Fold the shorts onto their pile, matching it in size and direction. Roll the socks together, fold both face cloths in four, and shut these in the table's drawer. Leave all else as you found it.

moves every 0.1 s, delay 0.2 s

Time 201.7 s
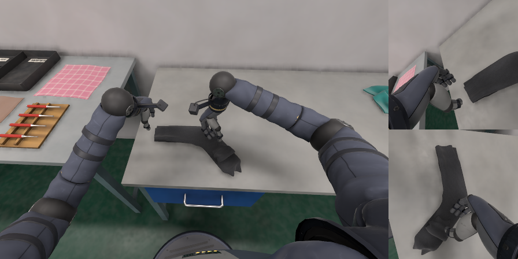C552 R521629342532586460446551567040t515519624i521574626m504574625r488575621l472577609e591589313 L460620354500600503497503400046t515484624i521423625m504422626r488422622l472420610e417613273 E488552

R512492482513501511500
R511498482513500511500
R509502485511500509500
R505502491506500505500
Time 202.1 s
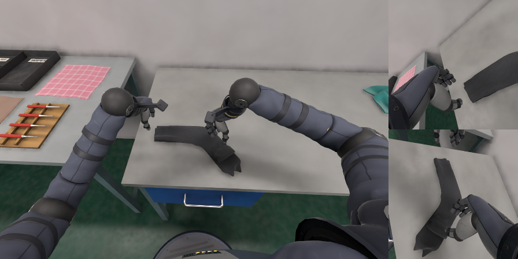C552 R523623338519595476441530575040t515519624i521574626m504574625r488575621l472577609e605588304 L460620354500600503497503400046t515484624i521423625m504422626r488422622l472420610e417613273 E488552

R502500497502500502500
hold
hold
R503501496t500505500i500495500m500496500r500496500l500496500
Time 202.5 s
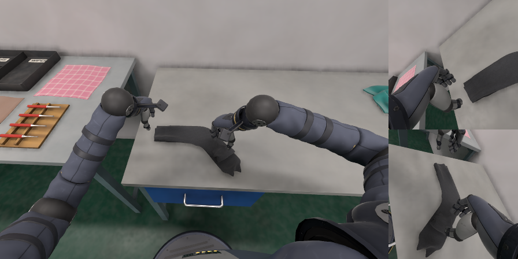C552 R526624333508599490438513578040t515519624i521574626m504574625r488575621l472577609e613587296 L460620354500600503497503400046t515484624i521423625m504422626r488422622l472420610e416613273 E488552

R506502492t500506500i500494500m500495500l500495500
R509503489501500501500i500494500m500495500r500496500l500495500
R511505486502499502500t500504500i500495500m500495500r500496500l500495500
R513507484502499502500t500499500i500498500m501500500r500495500l500496500
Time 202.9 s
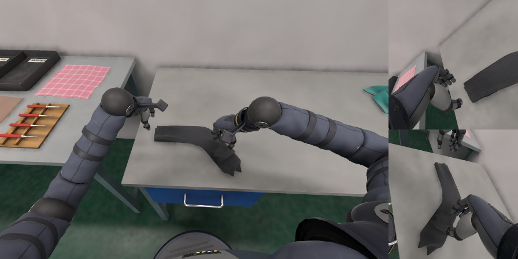C552 R527624332508599490438513578035t515522624i521572626m504572625r488573621l472575609e615586294 L460620354500600503497503400046t515484624i521423625m504422626r488422622l472420610e417613273 E488552

R513508485502500502500t500505499i500496499m500499500l500497500
R512510486503501502500t500502500i500499500m500498500
R510512487504501503500t500505499i500497499m500498499
R509514487505500504500t501509498i500495499m500497499
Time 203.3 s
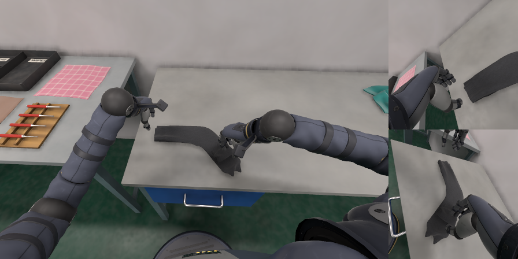C552 R533627325505600493437509578026t515526624i521566625m504568625r488567621l472569609e623582286 L460620354500600503497503400046t515484624i521423625m504422626r488422622l472420610e417613273 E488552

R509515489505500504500t500501500i500499500m500499500
R507512492503500503500t500505499i500498499m500498500
R504509495502500502500t499495502i500504501m500500501
R502505497
